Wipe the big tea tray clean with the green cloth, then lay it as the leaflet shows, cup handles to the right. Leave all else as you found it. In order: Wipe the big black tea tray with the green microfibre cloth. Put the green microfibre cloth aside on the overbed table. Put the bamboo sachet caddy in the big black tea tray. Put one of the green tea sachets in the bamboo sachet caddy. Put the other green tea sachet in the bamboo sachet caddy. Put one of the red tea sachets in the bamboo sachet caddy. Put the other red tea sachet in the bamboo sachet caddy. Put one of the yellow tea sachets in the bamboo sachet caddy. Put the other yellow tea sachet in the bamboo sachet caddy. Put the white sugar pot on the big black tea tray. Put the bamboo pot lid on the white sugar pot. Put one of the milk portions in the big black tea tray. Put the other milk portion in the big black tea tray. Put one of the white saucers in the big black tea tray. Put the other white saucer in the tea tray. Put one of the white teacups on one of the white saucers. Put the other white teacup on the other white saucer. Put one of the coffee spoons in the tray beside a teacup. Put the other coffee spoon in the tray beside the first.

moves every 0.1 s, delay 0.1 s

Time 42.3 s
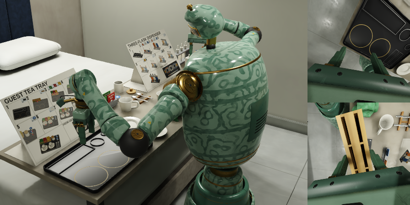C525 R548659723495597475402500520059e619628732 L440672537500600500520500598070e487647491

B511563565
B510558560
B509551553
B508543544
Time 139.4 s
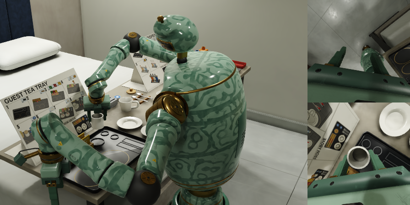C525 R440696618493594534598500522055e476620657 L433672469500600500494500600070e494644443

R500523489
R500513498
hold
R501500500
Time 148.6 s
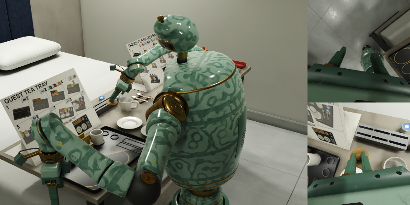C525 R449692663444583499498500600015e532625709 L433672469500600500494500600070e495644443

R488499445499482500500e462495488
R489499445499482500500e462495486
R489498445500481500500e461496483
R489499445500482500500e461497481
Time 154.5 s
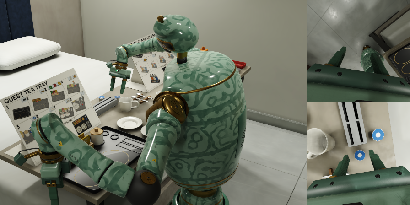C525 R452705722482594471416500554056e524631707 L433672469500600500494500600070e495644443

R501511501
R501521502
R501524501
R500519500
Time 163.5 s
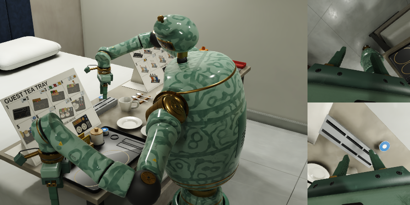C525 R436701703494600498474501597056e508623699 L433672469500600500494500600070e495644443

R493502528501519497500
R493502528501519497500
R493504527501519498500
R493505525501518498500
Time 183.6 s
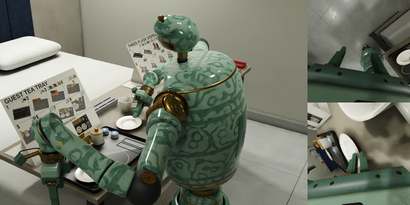C525 R479713664462569439537572559008e561636711 L433672469500600500494500600070e495644443

R500468497
R498466491501499499500
R494470475501496499500
R490477459501493500500
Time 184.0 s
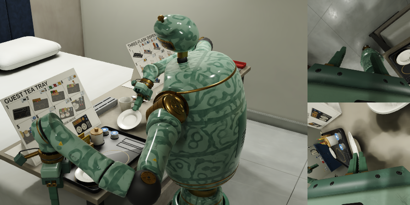C525 R479699661463570440537571560004e564635710 L433672470500600500494500600070e495644443

R488485450500492500500
R488492448500492500500
R488497447499492500500
R488498447499491501500
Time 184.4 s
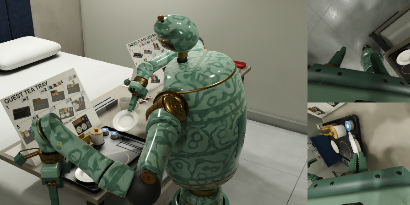C525 R474694640471571436530570565004e545633712 L433672469500600500494500600070e495644443

R488499447500491501500e442495492
R488500447500492500500e440494487
R488501447500492500500e440497481
R488502448500492500500e443500476
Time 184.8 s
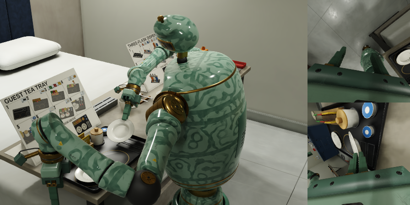C525 R468694617479571433522570568004e520632706 L433672469500600500494500600070e494644443

R488505450500492501500e447503472
R489508454499493501500e453506470
R492512467499495500500
R495513480499497500500
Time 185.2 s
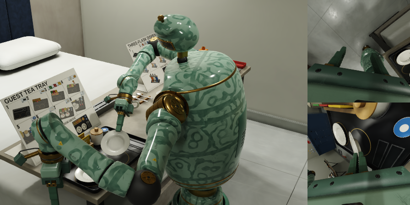C525 R464697597487571431514570570004e500634695 L433672469500600500494500600070e495644443

R498508491
hold
hold
hold
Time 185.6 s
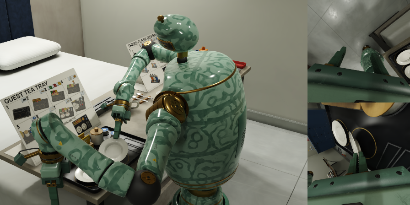C525 R463700593488571431513570570004e498635693 L433672469500600500494500600070e495644443

R500507502
R500515503499499501500
R500516502
R501514501
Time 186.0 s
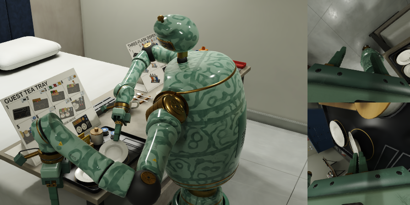C525 R463704594487569429511572568004e499639693 L433672470500600500494500600070e495644443

R501516500
R500518499
R500517498
R500516499503500499516
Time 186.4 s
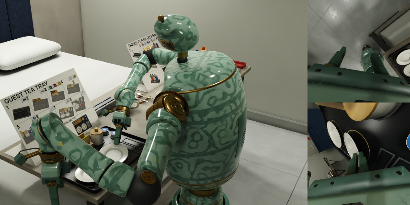C525 R463709594487569429511573568006e499643693 L433672469500600500494500600070e495644443

R500512499
R500507499
hold
hold
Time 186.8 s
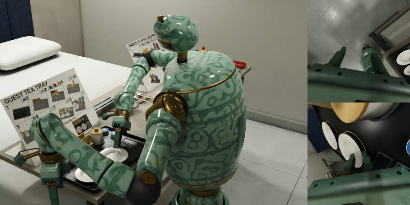C525 R463713594488570430512571569022e498644692 L433672469500600500494500600070e495644443

hold
hold
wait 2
R501489507
R502478513
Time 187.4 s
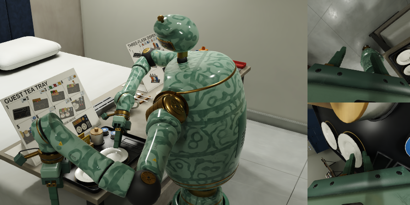C525 R463713594488571430512571570022e499643692 L433672469500600500494500600070e495644443

R503468515501499501500e512476512
R502464516503497501540
R502467526507494501540
R503473539510491502540
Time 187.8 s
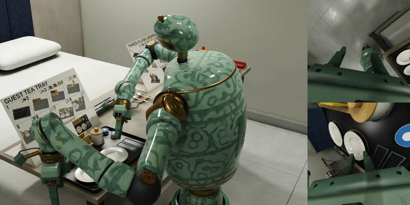C525 R464699601488573433509568572055e505632698 L433672469500600500494500600070e495644443

R503483549511489504532
R503490553512489505500
R503495555513489505500
R503498555513489505500
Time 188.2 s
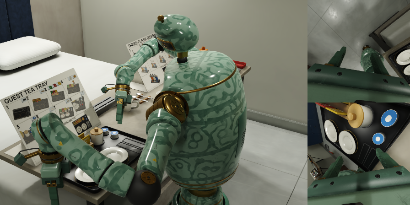C525 R465693622492582444493556583094e517625704 L433672469500600500494500600070e495644443

R502500555513489506500
R502500556513489507500e526490508
R501499556512490507500e526491507
R501499556512490508500
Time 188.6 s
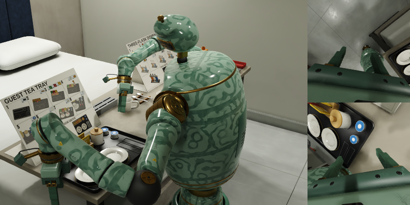C525 R465692645491590458475539589094e529621708 L433672469500600500494500600070e495644443

R501500556512491508500
R501500556511491508500
R501500555510491509500
R501500555510491510500
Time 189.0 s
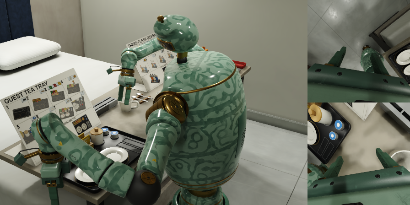C525 R465692669484594470459521589094e541623711 L433672469500600500494500600070e495644443

R501502554510492510500
R501505549509493509500
R500509537506495507500
R500510524504497504500
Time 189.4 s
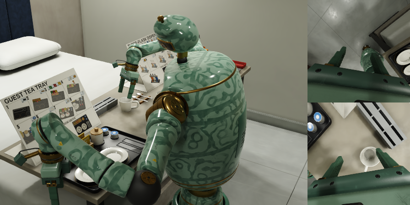C525 R465693690473594480448504585094e551627711 L433672469500600500494500600070e495644443

R500507512
hold
hold
R501500500
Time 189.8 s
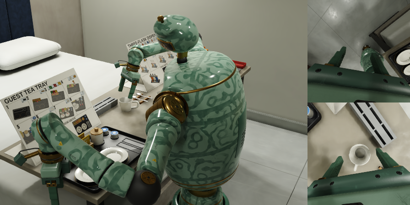C525 R465696694472594481446500584094e551627712 L433672469500600500494500600070e495644443

R501501500
R501508500500500501500
R501516501
R501520501
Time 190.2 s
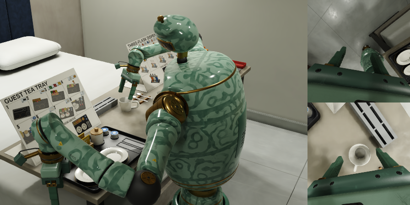C525 R465699694471594481446500584094e551628712 L433672469500600500494500600070e495644443

R500520500
R500517500
R501514500e498507500
R501508500
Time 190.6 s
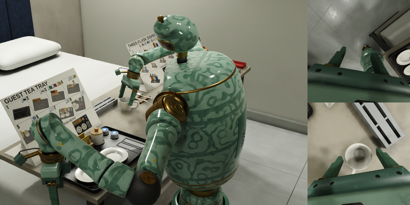C525 R465707694471594481446500584094e549631712 L433672469500600500494500600070e495644443

hold
hold
R500499500500500500464
R500499500
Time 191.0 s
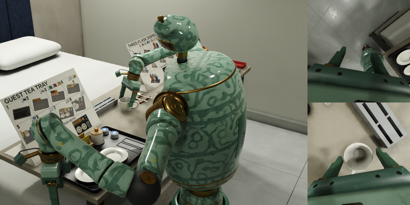C525 R465708694471594481446500584079e549631712 L433672469500600500494500600070e495644443

hold
hold
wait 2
R502482498
R506467494500499500500
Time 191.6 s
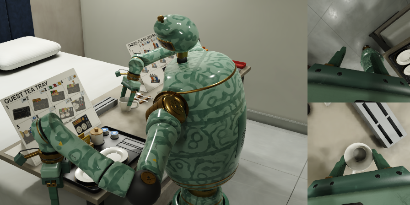C525 R466705694471594481446500584070e550631712 L433672470500600500494500600070e495644443

R518466482
R527476469500497500500
R522487456500495500500
R511495447499492499500
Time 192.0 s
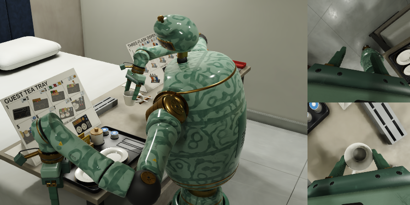C525 R474695682471594481443499582070e559631711 L433672469500600500494500600070e495644443

R500499442499490499500
R494500441500489500500e461487501
R490500442500489500500e453486499
R487499443499489500500
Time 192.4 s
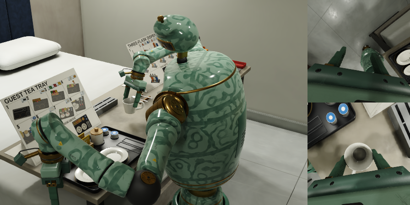C525 R472695658475594477431499573070e544627711 L433672469500600500494500600070e494644443

R486499443499488500500
R484499443500488500500
R484499443500489500500
R484499443499489500500e442494473
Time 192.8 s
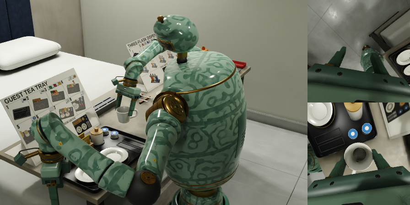C525 R466695634480594473420500560070e519624705 L433672469500600500494500600070e494644443

R484499443499488501500e445495468
R483499443499488501500e448498465
R483499444499489501500
R483499444499489500500
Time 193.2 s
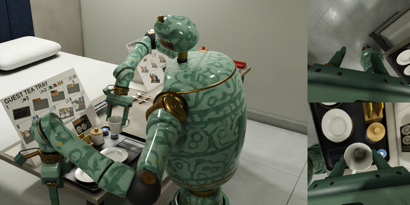C525 R459695611484594470411500546070e497622690 L433672469500600500494500600070e494644443

R484499444500489500500
R484499443500488501500
R484499443499488501500
R484499444499489501500
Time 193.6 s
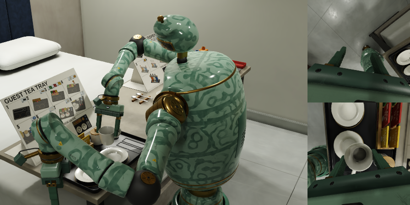C525 R452695587490594468405500530070e481624671 L433672469500600500494500600070e494644443

R484499444500489501500
R484500444500489500500
R484502446499489500500
R485505449499490501500
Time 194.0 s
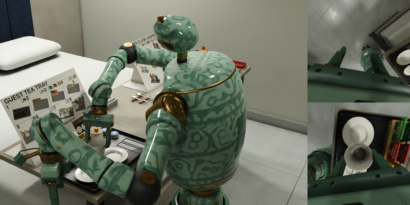C525 R445695564496594466401501514070e473627648 L433672469500600500494500600070e494644443

R489508461499492501500
R493510475500495501500
R496507488
R499502496
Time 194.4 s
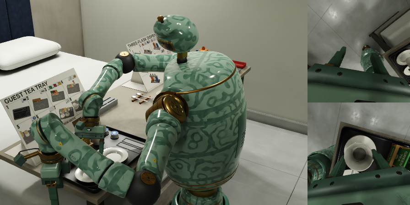C525 R442699552498594466400500506070e471631636 L433672469500600500494500600070e494644443

hold
hold
hold
R500501500
R501503500
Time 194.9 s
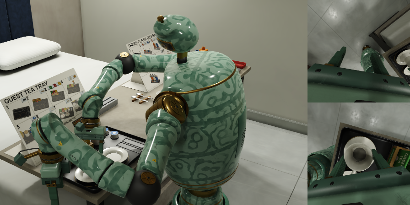C525 R442699552498594466400500506070e471631635 L433672469500600500494500600070e495644443

R501505500
R501504500
R500504500
R501504500
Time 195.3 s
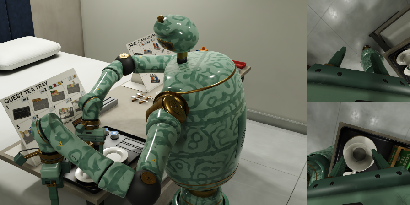C525 R442701552498594466400500506070e471633635 L433672469500600500494500600070e495644443

R501504500
R501504501
R500504501
R500504500
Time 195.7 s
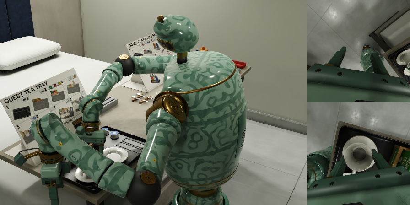C525 R442703552498594466400500506070e471634635 L433672469500600500494500600070e495644443

R500504500
R501504500
hold
R501501500500500500514
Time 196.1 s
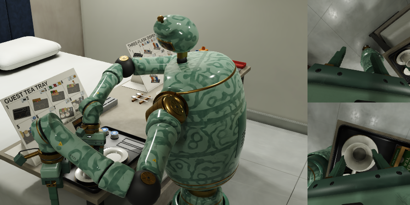C525 R442705552498594466400500506070e471635635 L433672469500600500494500600070e495644443

hold
R500500500
hold
hold
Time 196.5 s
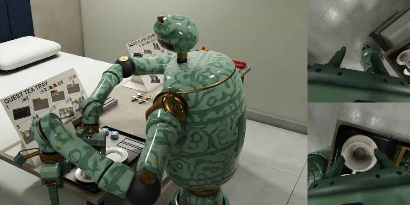C525 R442705552498594466400500506084e471635635 L433672469500600500494500600070e495644443

hold
R500486500
R501473502
R504466509500501500500
R508467519501503500510
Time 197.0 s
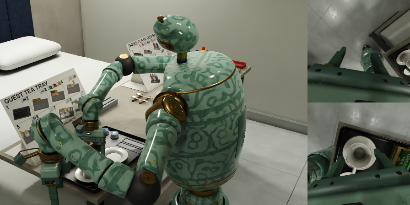C525 R442698552497594466400500507084e471629637 L433672469500600500494500600070e495644443

R513476534502505499500
R517486546503507499500
R519494553503509499500
R520498555503509499500
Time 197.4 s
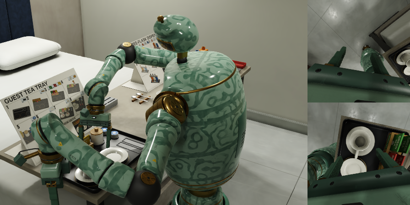C525 R447689568495595469401499515094e475621654 L433672469500600500494500600070e495644443

R521500555503508499500
R521502555504508498500
R521502555504509498500
R521502555504509498500e529489541
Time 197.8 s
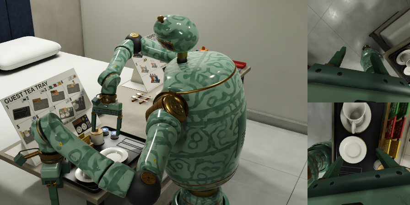C525 R456689591492596474404499527094e484618674 L433672469500600500494500600070e495644443

R521501555504509498500
R521502555503509498500
R521502555503509498500
R521502555504508498500
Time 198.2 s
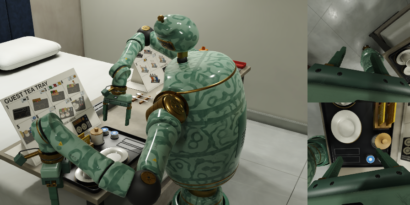C525 R464690614490597479408500540094e499615691 L433672469500600500494500600070e495644443

R522501555504508498500
R523501554503509497500
R523502554503509497500
R523502554504509497500
